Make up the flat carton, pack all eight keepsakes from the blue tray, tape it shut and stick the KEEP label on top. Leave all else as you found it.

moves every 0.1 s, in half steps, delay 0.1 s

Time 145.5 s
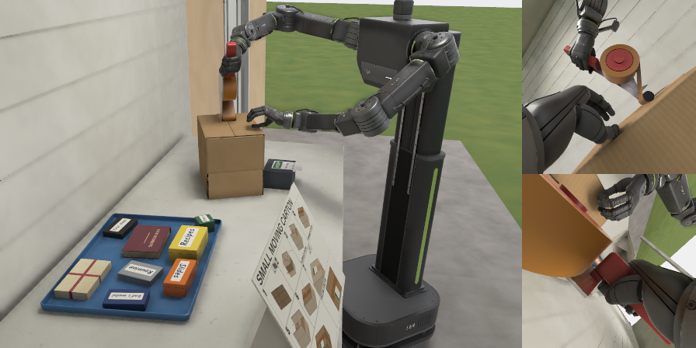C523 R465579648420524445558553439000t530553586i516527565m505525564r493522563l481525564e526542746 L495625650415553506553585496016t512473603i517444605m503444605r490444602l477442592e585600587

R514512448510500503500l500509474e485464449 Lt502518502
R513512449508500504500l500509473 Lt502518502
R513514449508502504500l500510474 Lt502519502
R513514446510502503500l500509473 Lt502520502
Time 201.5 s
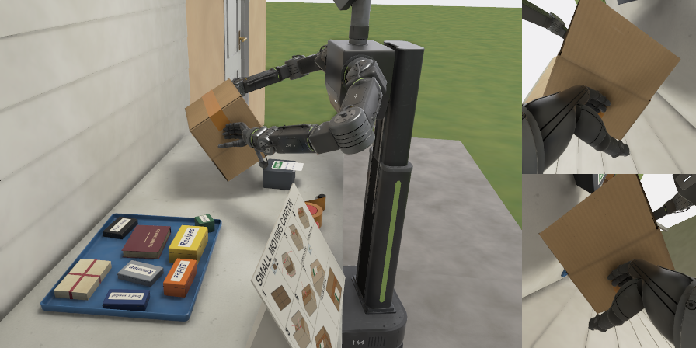C523 R454627701420532449550488414067t512498604i517580605m503576606r490581602l477582589e542595772 L474627608407532517486511402068t512502604i518420605m504424606r490419602l477420590e561591528

R535486470513504436500 L520488483512502437500m498474495e515492494
R535496467513504436500m499527494 L520498480512502437500
R534506465514504438500m499528494 L519506479512502437500m498472494r500499500
R535514467514502438500m499528494r500502500 L518514480512502437500
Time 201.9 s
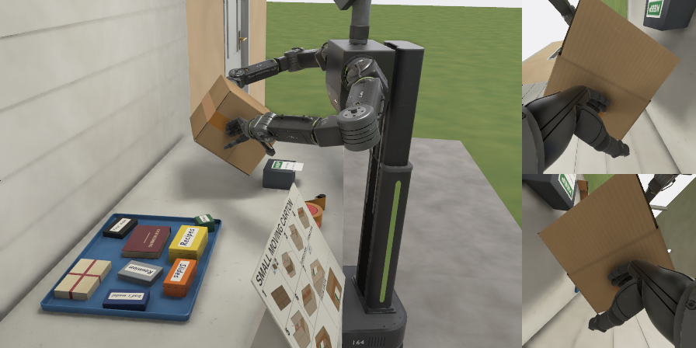C523 R460627698436561453542477412067t512498604i517580605m504576606r490581602l477582589e540589773 L478627605423561521491522403068t512502604i517420605m503423606r490418602l477420590e564589527

R534520468514502438500m499529493e460474482 L519520482509502437500m499472493r499500501
R534524468514502438500m499529493 L520524483509502437500i501499500m499472493r499501500
R533526467513504436500m499529493 L520528483508502435500m500472493
R533530467513504436500r500499500 L518530484508502435500m500471492r500501500
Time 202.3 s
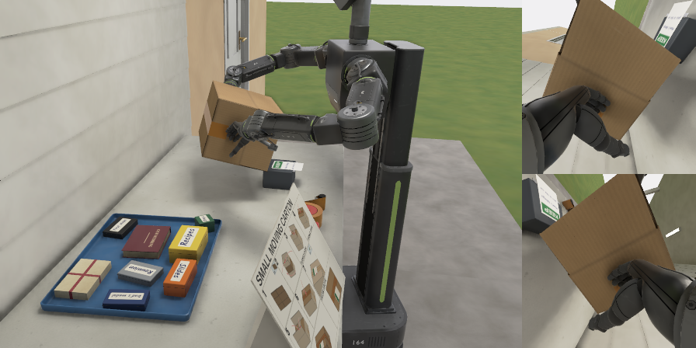C523 R465631696457580457534470411069t512498604i517580605m503578606r490582602l477582589e536586771 L481631601445580526498530405069t512502604i518419605m502422606r489419602l477420590e563589527

R531534465513502436500m499528492 L518534484508504435500i500501500
R531538465513502436500 L518538484506504437500m501471492
R530542463513502436500 L518544484506504437500
R530548463514502438500 L516548484506504437500
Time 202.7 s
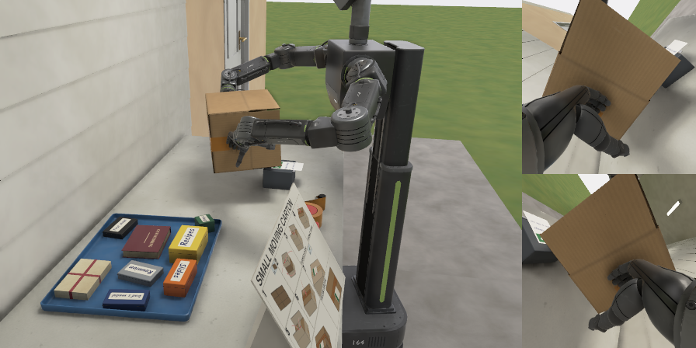C523 R471638691492592463518465408070t512498604i517580605m503580606r490582602l477582589e528586766 L485638597481593533509535407069t512502604i518420605m503420606r489419602l477420590e559591529

R527552463514500438500m500527492 L514554485506504437500e450524526
R527558463512500437500m501527492 L512558486506504437500e443528531
R526564464512500437500 L511564487506504437500e443532537
R523570466512500437500 L510568490506506437500
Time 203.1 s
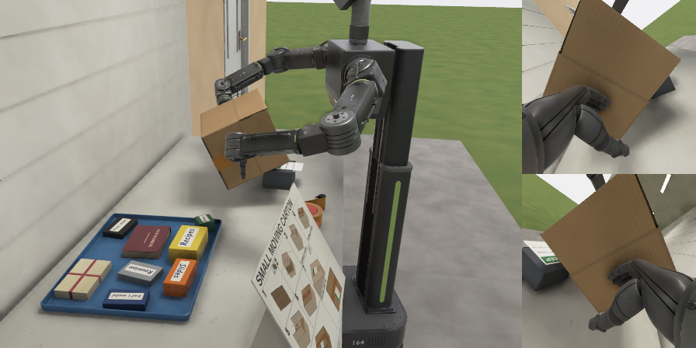C523 R476648688525591467504465406070t512498604i517580605m503581606r490582602l477582589e521590758 L488648592515591538520535408069t512502604i518420605m503420606r489419602l477420590e552596533

R518570470510500446500 L510570493505506445500
R516568474508498460500m501526492 L508570497502506459500
R504558478504498482500 L498560501499504481500
R490540480502498506500 L484542504495504506500
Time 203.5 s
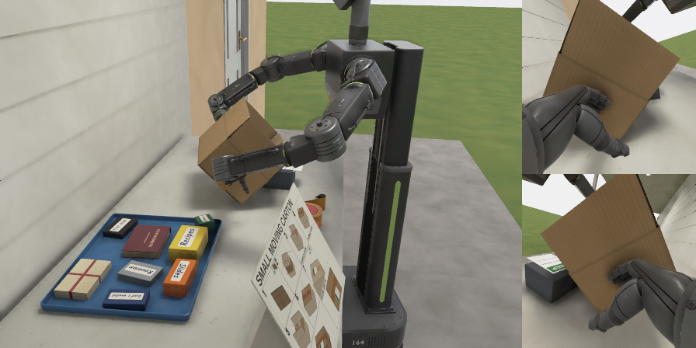C523 R478659685547583470494469405070t512498604i517580605m503581606r490582602l477582589e515597749 L489659589538583541528532409070t512502604i518420605m503419606r489419602l477420590e544603540

R474526482499498526500 L469526508493502525500
R460518482499496536500m500525492 L457518509493504535500
R456520483499496540500m500524492 L453518510493504537500
R454522481499496540500 L451522511491504539500m500475492
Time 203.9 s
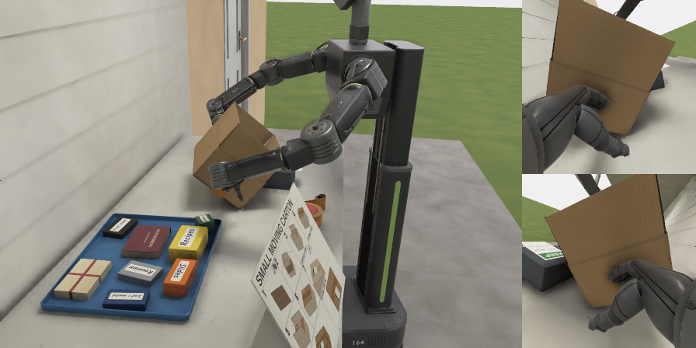C523 R472663684533589468499466406070t512498604i517580605m504582605r490582602l477582589e515599746 L483663588524589539523534409070t512502604i518420605m504418606r489419602l477420590e543605542

R457524482499496540500m499523493 L455524510491504539500m500476493e482508516
R463526483499496540500 L458526510491502539500e486508515
R466526483498496538500m499523494 L463526510493502537500e488510514
R468528483498496538500 L464528509493502537500
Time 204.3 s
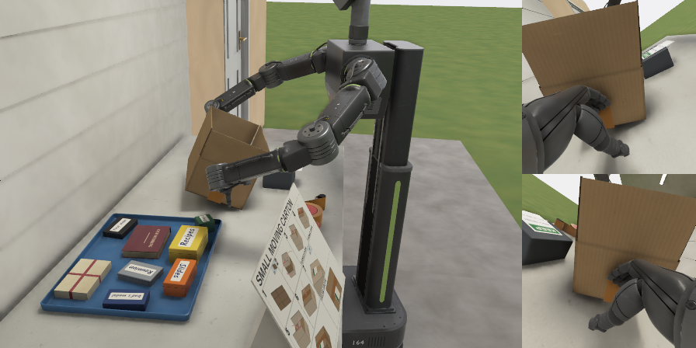C523 R464667683513593466506465406070t512498604i517580605m503582605r490582602l477582589e514601744 L475667587505593536516535408070t512502604i518420605m503418605r489419602l477420590e541606544

R470530482497498537500 L467530509493504537500m500477493
R473530483499498536500 L467532509493504535500
R476528483499498533500m500522495 L473528510493502532500
R482522486500498527500m501522495 L479524512493502525500m501478494
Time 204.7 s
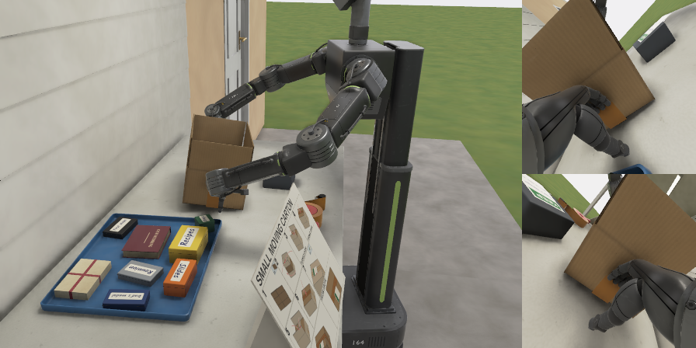C523 R458672683495593464513465407070t512498604i517580605m503582605r490582602l477582589e515605743 L469672587486593534508535407070t512502604i518420605m503418605r489419602l477420590e541609546

R489514485m501521495 L487514512496502518500
R497508485503498510500 L494508512
Rm500520495
Lm500479495
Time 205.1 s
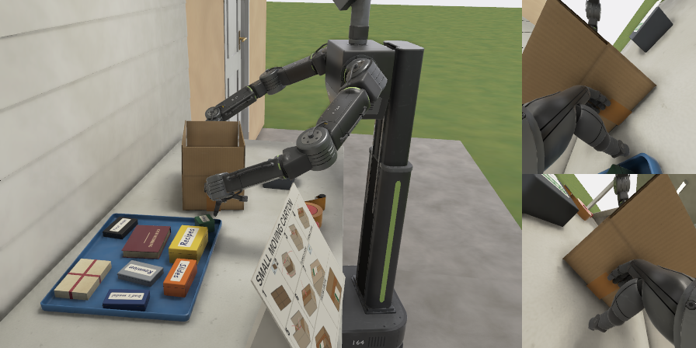C523 R455675682488592464516466407071t512498604i517580605m504582605r490582602l477582589e515607742 L467674586479592533506535406070t512502604i518420605m504418605r489419602l477420590e541611547

hold
R505498489m500519495
R504496492m500519496 L501498512m499480495
R502492503 L503492500
R500484517 L505484486
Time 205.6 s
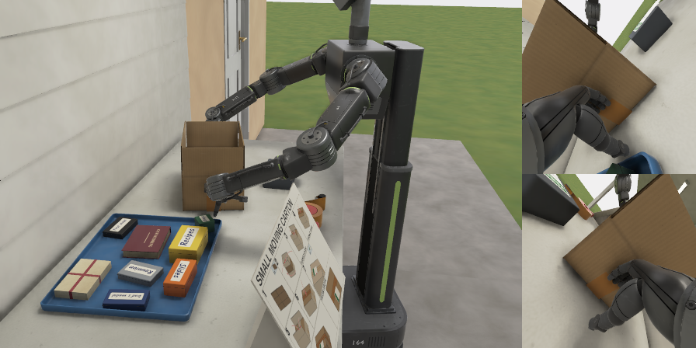C523 R455674682488592464516466407071t512498604i517580605m504583606r490582602l477582589e516607742 L467674586479592533505535406071t512502604i518420605m503417605r489419602l477420590e541611546

R499466526m500517496 L506464474m500482496
R499446533m500512496 L507446468m500488497
R499424536m500505498 L506424464m500496499
R498408541m500491502 L507410463m500510502e514450465
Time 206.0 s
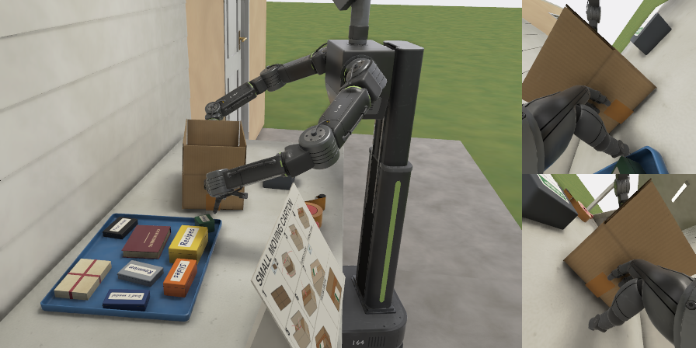C523 R455667687488593465517467407079t512498604i517580605m504599602r490582602l477582589e516602747 L467667581479592532505534406079t512502604i518420605m503400602r489419602l477420590e544607543

R495398548m500484503 L507396455m500517503
R495392555m500485503 L509392447m500515503
R496390560m500491501 L509390441m500509502
R496394560 L509394441500500500500m500504501
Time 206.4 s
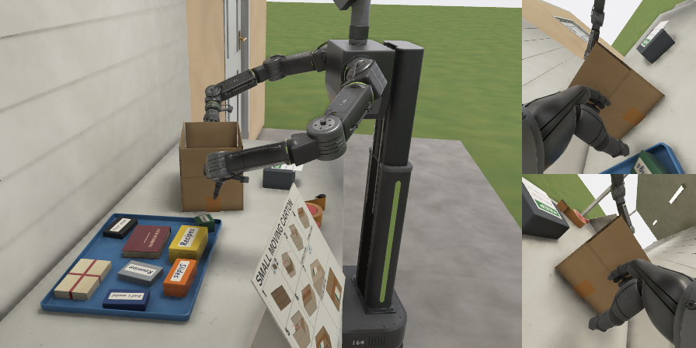C523 R454650696487593465517467407070t512498604i517580605m504582605r490582602l477582589e519593755 L468650573479592532505534406071t512502604i518420605m503417605r489419602l477420590e547598536

R496412550m500498500 L509412451m500502500
R497434537 L506434464
R499462523 L505462479
hold
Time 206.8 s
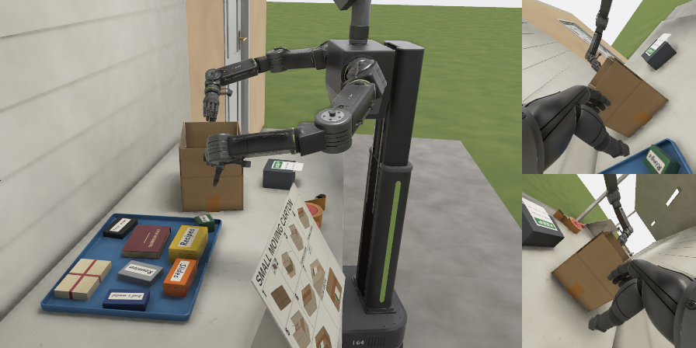C523 R453638702487593465517467407070t513498604i517580605m504581605r490582602l477582589e521587759 L469638566479592532505534406070t512502604i518420605m503419605r489419602l477420590e549593534

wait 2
R503498500 L503498500
hold
Lt500501500i500498499
Lt500508499i500490497m500495499r500498499
Lt498517494i500480491m500485495r500489497l499494497
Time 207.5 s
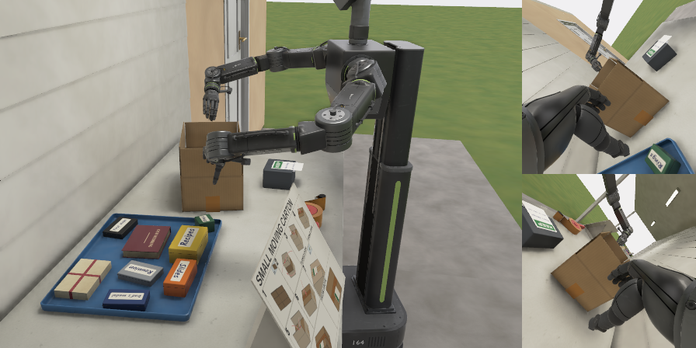C523 R453637703488593465517467407070t513498604i517580605m504581605r490582602l477582589e521587759 L469637566479592532505534406071t512503604i518419605m503419605r489419602l477420590e550593534

Lt500524489i500475487m500476490r500482494l499488493
Lt498521487i499481489m500476488r500474487l498482487
Lt500513490i500488492m500484490l499482485
Li500495496m500492494
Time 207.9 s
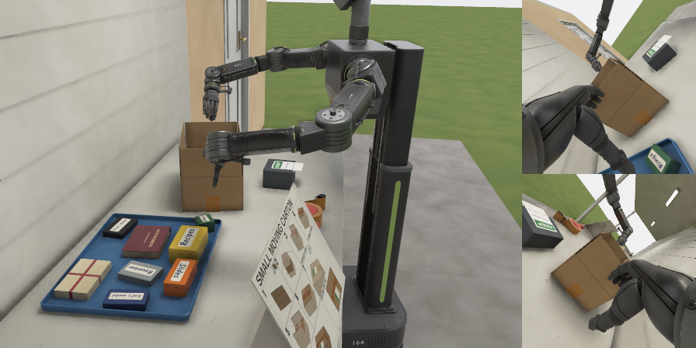C523 R453637703488593465517467407070t513498604i517580605m504581605r490582602l477582589e521587759 L469637566479592532505534406080t511528594i518393593m503394595r489397594l476407582e550593534

Lt501502497i500498498r500495496
hold
R503494500e495490496 L503494500t501501499l499497496e496492501
R503480500e495478496 L503480500e496478501
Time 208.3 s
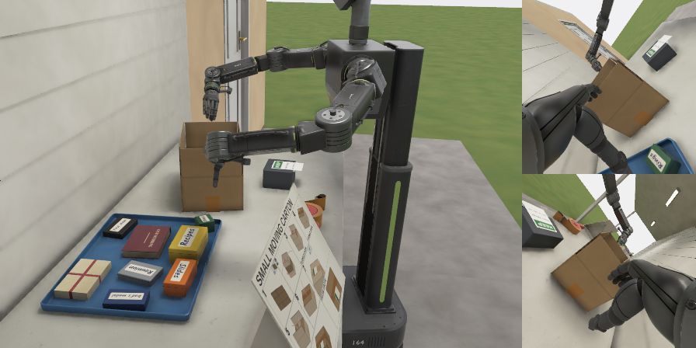C523 R453637703488593465517467407070t513498604i517580605m504581605r490582602l477582589e521587759 L469637566479592532505534406080t512531589i518390590m503390591r489389588l475399574e550593534

R503462500e495462496 L503462500e496462501
R503450500e496452495 L503450500l499497497e495452504
R503448500e496448495 L503446500e495448504
R503458500e495458494 L501456502l499497496e495458504
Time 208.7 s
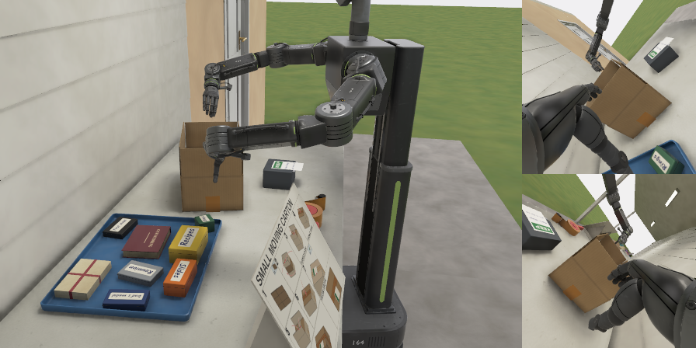C523 R453631703488593465517467407070t513498604i517580605m504581605r490582602l477582589e521580759 L469631566479592532505534406080t512531589i518390590m503389591r489389588l475397573e550586533

R503474500 L501474502
hold
hold
hold
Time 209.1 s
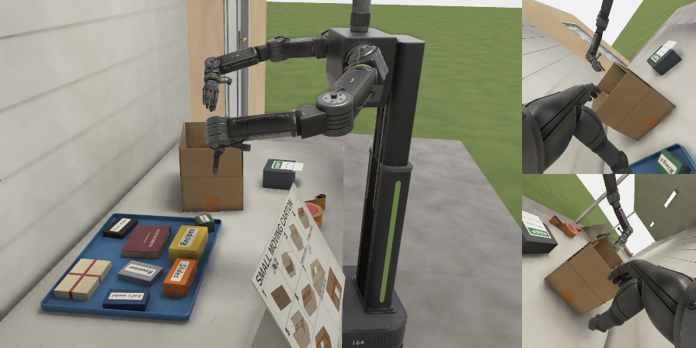C523 R453627703488593465517467407070t513498604i517580605m504581605r490582602l477582589e521576759 L469627566479592532505534406080t512531589i518390590m503389591r489389588l475396571e549583534

hold
B500501499
B500506494
B499514484
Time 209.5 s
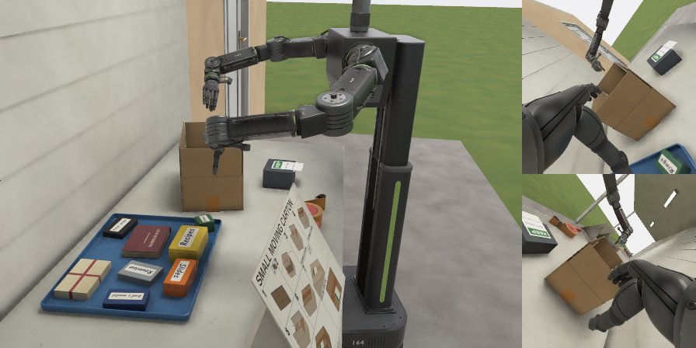C523 R453627703487593465516467407070t513498604i517580605m504581605r490582602l477582589e522576758 L469627566480593532504533406080t512531589i518390590m503389591r489389588l475396571e549582533

B498525472
R503496493500500500500 B498535461
R504496492 B498543452
B498550444
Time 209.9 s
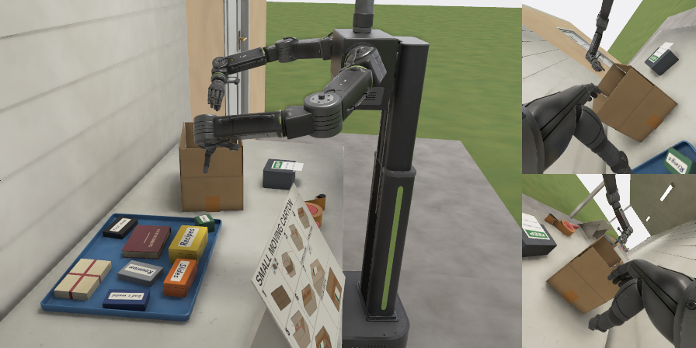C523 R461627705484593466506467406070t513498604i517580605m504581605r490582602l477582589e535576752 L462627567483592534494534406080t512531589i518390590m503389591r489389588l474396571e537582525

L502500499 B498557437
B499562431
B499565427
B499566426
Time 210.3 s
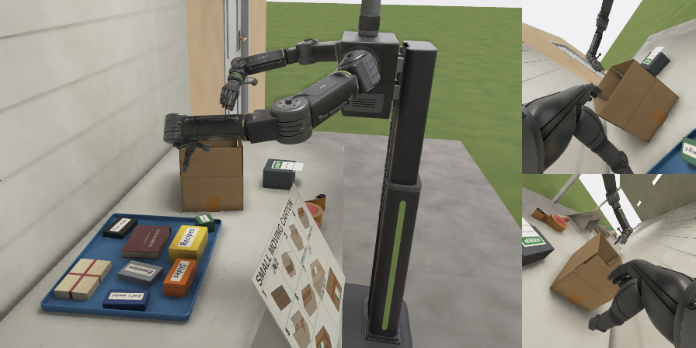C523 R475627705477593470487467407070t513498604i517580605m504581605r490582602l477582589e557576737 L448627570490593537476534409080t512531589i518390590m503389591r489389588l474395571e514583514

B499566426
B499564428
B499561431
B498557437
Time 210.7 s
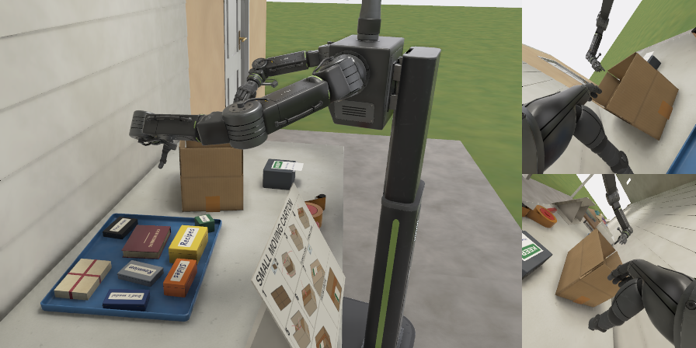C523 R489627702472593476468467411070t513498604i517580605m504581605r490582602l477582589e576576716 L434627575498592538457534416080t512531589i518390590m503389591r489389588l474395571e487583507

B498551444
B498543452
B499534461
B499524472
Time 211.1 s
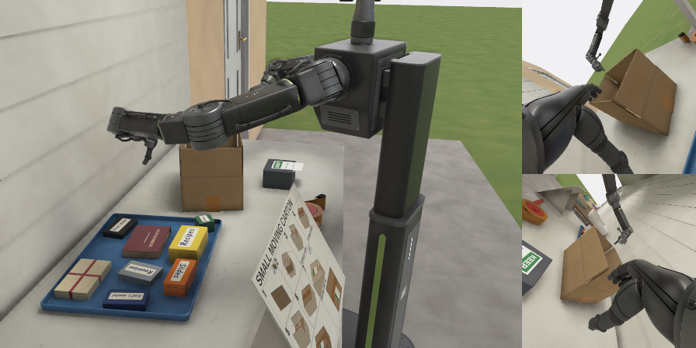C523 R499627698468593480455467417070t513498604i517580605m504581605r490582602l477582589e587576700 L426627581504592538445534424080t512531589i518390590m503389591r489389588l474395571e468582506

B499515483
hold
hold
hold
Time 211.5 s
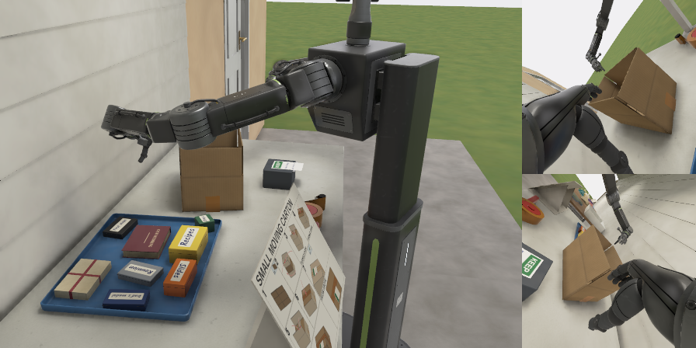C523 R501627697468593481453467418070t513498604i517580605m504581605r490582602l477582589e589576696 L424627582505592538443534425080t512531589i518390590m503389591r489389588l474395571e465582506

hold
hold
L508494497494498495500t500499501i500501501m500501501r500501501l501502502
L515484497485494489500t500494505i500507505m500507505r500507506l502506507
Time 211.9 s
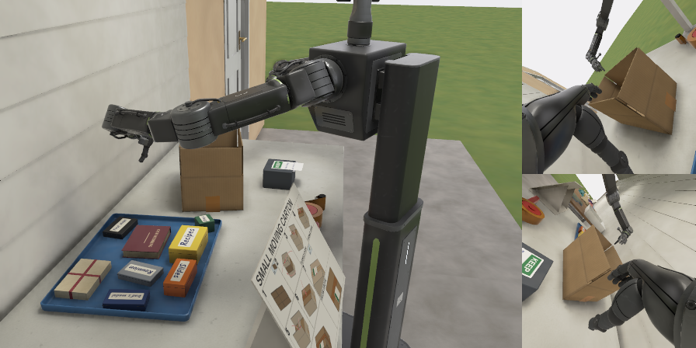C523 R501627697468593481453467418070t513498604i517580605m504581605r490582602l477582589e589576696 L425627582505593537443533425080t513531590i518390590m503390591r489389588l475396571e465582506

L530468498466486477500t500489508i500512509m500512509r500512509l502510510
L544456496451480469500t500489508i500512509m500512509r500512509l501511510
L551450493439472463500i500511507m500511508r500512508l500511509
L553450489433466462500t500496503i500512507m500512507r500512506l500509507
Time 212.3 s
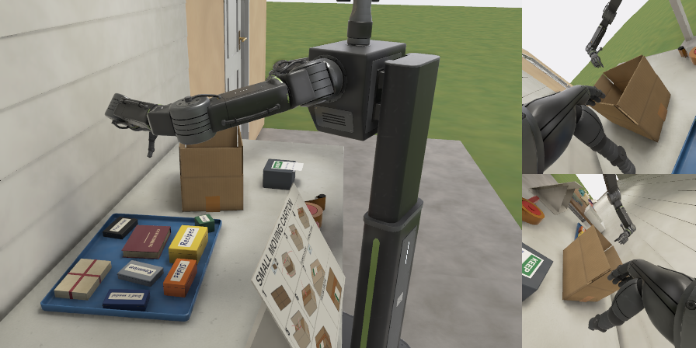C523 R501627697468593481453467418070t513498604i517580605m504581605r490582602l477582589e589576696 L431621581517597515456522413080t513520598i518403600m503402601r489402598l476408583e464578505

L552456487431460466500t500496502i500511506m500512504r500512504l500510506e491450504
L552460487431456469500t500495502i500511504m500513502r500512502l500504502e489442508
L549466487430452474500t500493504i500510502m500509501r500507501l500504502e490432507
Re493502500 L548472485430450479500t500492503i500504500r500505500e494434509
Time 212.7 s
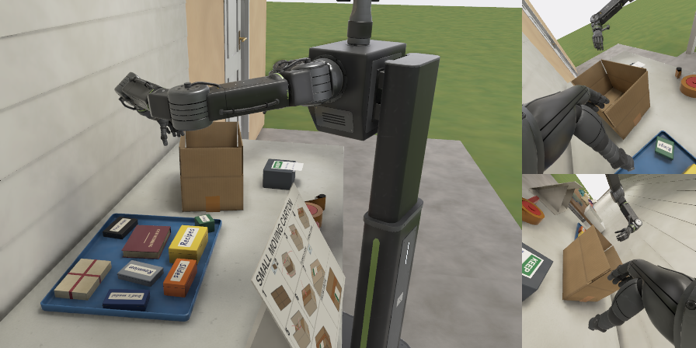C523 R501627697468593481453467418070t513498604i517580605m504581605r490582602l477582589e589576696 L440615578535592483479490403080t513514601i517418606m503417605r489417602l477418589e463569505

L545480484432446485500t500490503i500499499m500502500e497434510
L543488484434444491500t500490502i500496498e498434511
L540498484438440496500i500496498e499436513
L537508483440438499500i500496498e501440514
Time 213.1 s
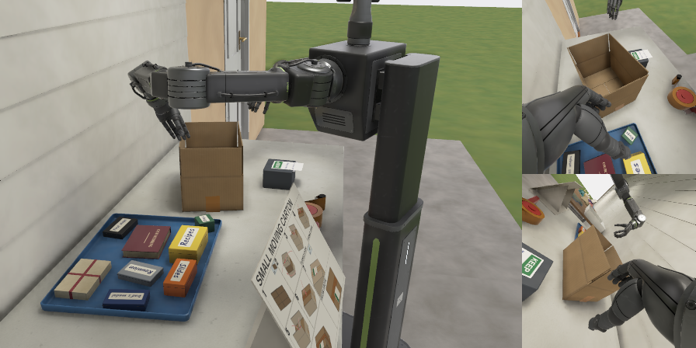C523 R501627697468593481453467418070t513498604i517580605m504581605r490582602l477582589e589577696 L447612575550579464508454411070t513503604i517421607m503419605r489419602l477420590e463558506

L534518483444436504500e501452514
L530526483445436510500t500497500i500493498m500501500e501464512
L526536484450436516500t500488501i500498500m500504500
L524546485455434520500t500501500i500497498m500501500
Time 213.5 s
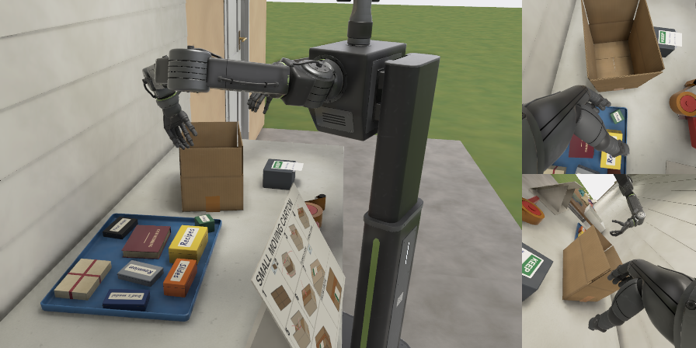C523 R501627698468593481453467418070t513498604i517580605m504581605r490582602l477582589e589576696 L452615573560569461534433434068t513501605i517419607m503420605r489419602l477420590e463552507

L521556485460434524500t500503500m500499500
L521564485464434526500i500500499
L517572486469434529500i500501500
L515580487475434533500
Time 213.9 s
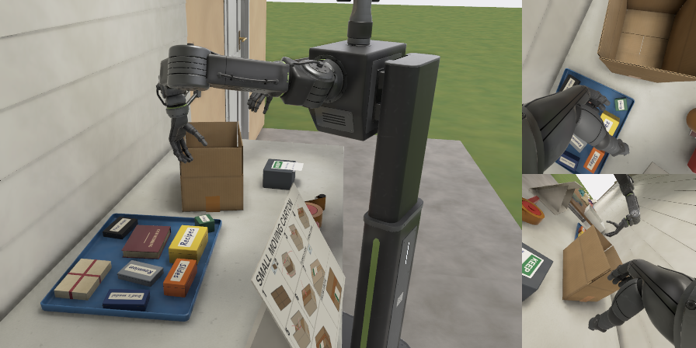C523 R501627697468593481453467418070t513498604i517580605m504581605r490582602l477582589e589576696 L456626570565570470565429474069t512501605i517418605m503420605r489419602l477420590e463551509

L512590486480434534500
L509598486484434536500
L508606487490434537500e487542517
L508612487495434538500e489564515
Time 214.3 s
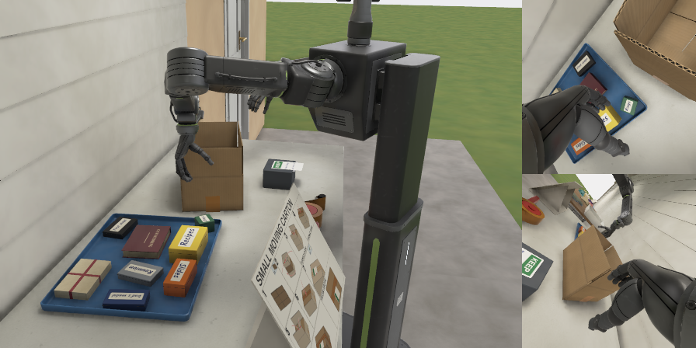C523 R501627698468593481453467418070t513498604i517580605m504581605r490582602l477582589e589576696 L457642569558580485581442509069t512502605i517419606m503419605r489419602l477420590e461555512

L506618488500436537500e489576513
L507618490504440536500e494580516
L506596491505452528500e498574511
L505570494505466521500
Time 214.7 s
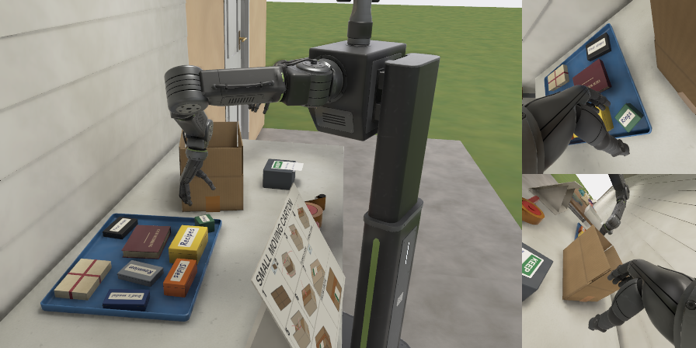C523 R501627698468593481453467418070t513498604i517580605m504581605r490582602l477582589e589576696 L457661568543590503583459538069t512502605i517419606m503419605r489419602l477420590e460567514

L502540496504480512500
hold
hold
hold
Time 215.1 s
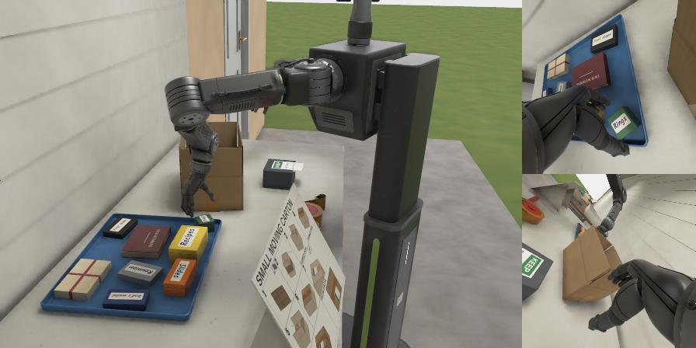C523 R501627698468593481453467418070t513498604i517580605m504581605r490582602l477582589e589576696 L457667568538592508581462544069t512502605i517419606m503419605r489419602l477420590e460571514

hold
L502518499
L503538500501502502500
L504558502
L504564502e502550520
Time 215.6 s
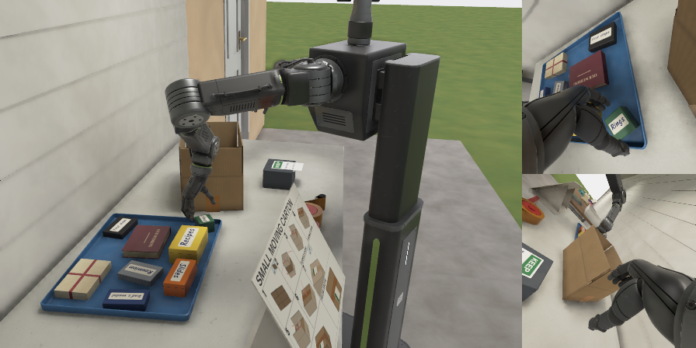C523 R501627698468593481453467418070t513498604i517580605m504581605r490582602l477582589e589576696 L457672568538592508582463544069t512502605i517419606m503419605r489419602l477420590e459574516

L504558502
L503542500
L502524499
hold
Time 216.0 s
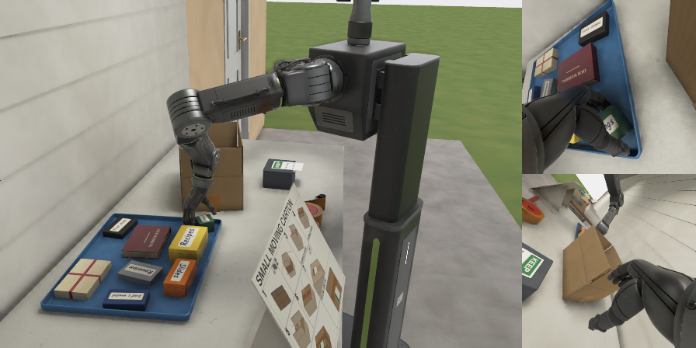C523 R501627698468593481453467418070t513498604i517580605m504581605r490582602l477582589e589576696 L458680568538592508582463543069t512502605i517419606m503419605r489419602l477420590e460580518

hold
L502500499t500499500i501501500m500503500r500504500l500503501
Lt500496500i501503500m500505500r500506500l500505502
Li500503500m500505500r500506500l500505502
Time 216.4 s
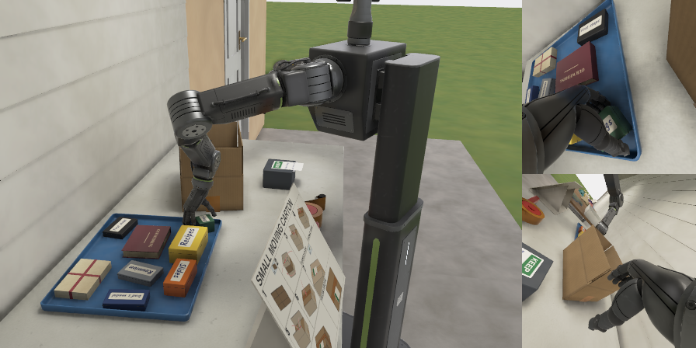C523 R501627698468593481453467418070t513498604i517580605m504581605r490582602l477582589e589576696 L458680568538592508582463543066t513500605i518421606m503422605r489422602l477424591e460581518

Lt500497500i500503500m500505500r500506500l500505501
Lt500497500i500503500m500505500r500506500l500504500
Lt500497500i500503500m500505500r500505500l500503500
Lt500497500i500503500m500505500r500505500l500503499
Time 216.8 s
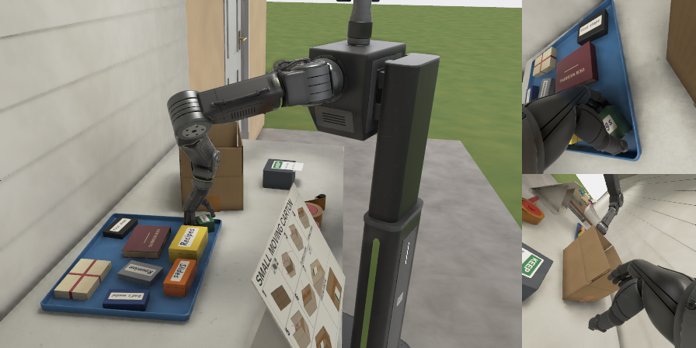C523 R501627698468593481453467418070t513498604i517580605m504581605r490582602l477582589e589576696 L458680568538592508582463543057t513496605i518425606m503428605r489429602l477429592e460581518

Lt500497500i500503500m500505500r500505500l500504500
Lt500502500i500503500m500501500r500505500l500504500
Li500504500m500499500r500502500l500505500
Lr500499500
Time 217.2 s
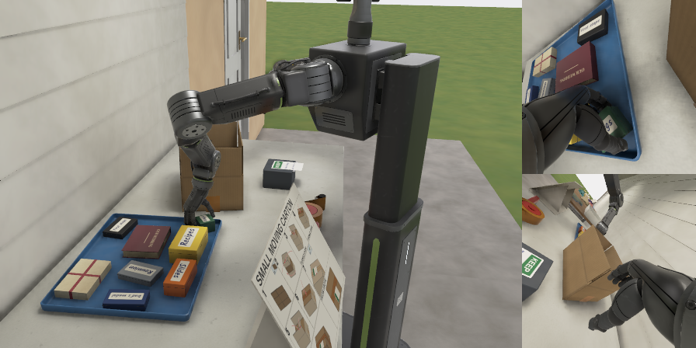C523 R501627698468593481453467418070t513498604i517580605m504581605r490582602l477582589e589576696 L458680568538592508582463543056t513498605i518429606m503430605r489433602l477435592e460581518

Lt500501500i500504500l500504500
Li500504500l500505500
Lt500501500i500504500
Li500500499l500497500
Lt500484500i500506499m500504499r500502500l500494500
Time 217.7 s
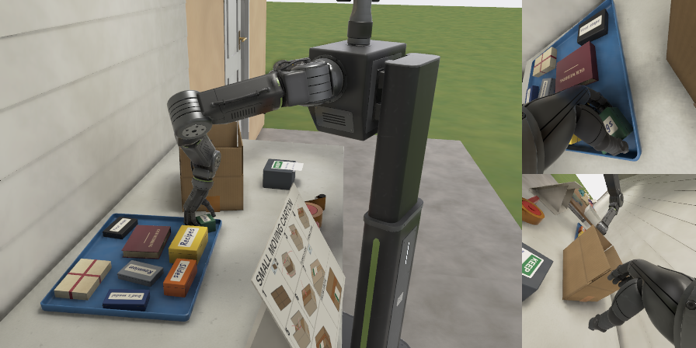C523 R501627698468593481453467418070t513498604i517580605m504581605r490582602l477582589e589576696 L458680568538592508582463543056t513499605i518432606m503429605r489432602l477440592e460581518

Lt501469497i500514498m500508499r500504500
Lt503460492i499520496m500511498r500505500
Li499521496r501506499
Lt503463490i499525494m500513497l500504500
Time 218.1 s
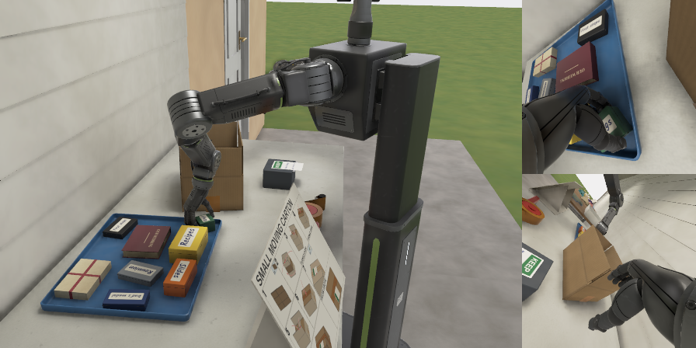C523 R501627698468593481453467418070t513498604i517580605m504581605r490582602l477582589e589576696 L458680569538592508582463543048t513493605i518432605m503432605r489433602l477434592e460580518

Li500526494m501514497r501507499
hold
hold
hold
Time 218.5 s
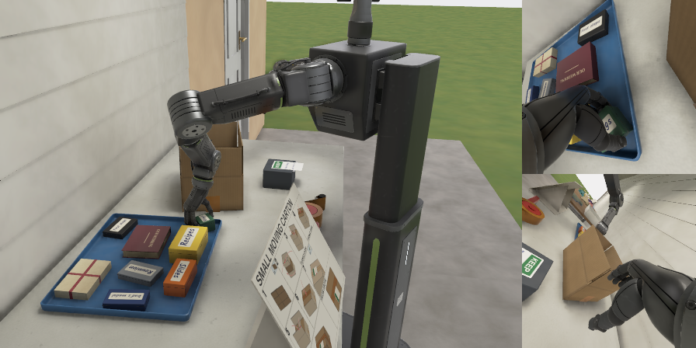C523 R501627698468593481453467418070t513498604i517580605m504581605r490582602l477582589e589576696 L457680568537592508582463543047t514492604i518433605m504433605r490434602l477437592e460580518

L502478499
L502452499499502498500
L497422500499504498500
L491402501499510498500
